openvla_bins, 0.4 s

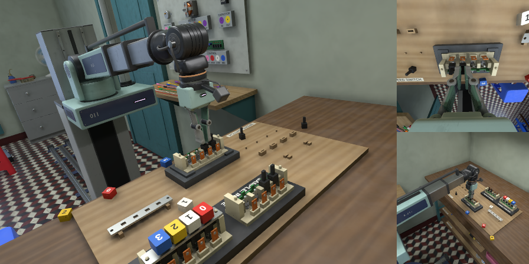R 11 11 645, 16 91 39, -77 36 -53, 7. Base. Camera 352, -15 -91 -38

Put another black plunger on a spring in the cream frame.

128 128 128 128 128 128 58 128 128 128
